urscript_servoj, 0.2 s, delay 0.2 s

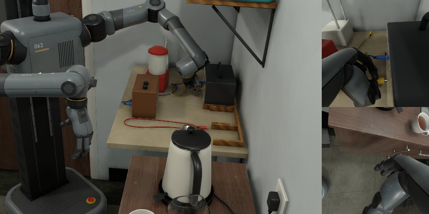R joints 72 63 -61 93 -97 97 -144, 503 -170 105, -55 -18 -82, 83 4 -56, 96, tips 17 -13 122, 29 106 124, 6 107 124, -18 107 121. L joints 79 94 -99 95 -109 98 2, 432 546 41, 25 45 -86, 90 -44 3, 0, tips 17 -37 106, 24 -51 106, 6 -44 70, -13 -41 63. Torso joints 578. Base. Camera 1423 -713 798, -61 63 -48, 70 72 5
servoj([1.2579, 1.0999, -1.0693, 1.6211, -1.6911, 1.6852, -2.5140]) # right
rq_move(0) # right
set_thumb([0.017, -0.013, 0.122]) # right
set_index([0.029, 0.106, 0.124]) # right
set_middle([0.006, 0.107, 0.124]) # right
set_ring([-0.018, 0.107, 0.121]) # right
servoj([1.3798, 1.6384, -1.7305, 1.6529, -1.9043, 1.7082, 0.0360]) # left
rq_move(255) # left
set_thumb([0.017, -0.037, 0.106]) # left
set_index([0.024, -0.051, 0.106]) # left
set_middle([0.006, -0.044, 0.070]) # left
set_ring([-0.013, -0.041, 0.063]) # left
set_torso([0.578])
set_base([0.000, 0.000, 0.0000])

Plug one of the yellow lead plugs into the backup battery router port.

servoj([1.2579, 1.1005, -1.0691, 1.6220, -1.6909, 1.6853, -2.5136]) # right
set_ring([-0.018, 0.107, 0.122]) # right
servoj([1.3787, 1.6480, -1.7294, 1.6614, -1.9016, 1.7005, 0.0373]) # left
rq_move(216) # left
set_thumb([0.017, -0.025, 0.109]) # left
set_index([0.025, -0.068, 0.108]) # left
set_middle([0.006, -0.044, 0.074]) # left
set_ring([-0.013, -0.040, 0.067]) # left
set_base([0.000, 0.000, 0.0001])
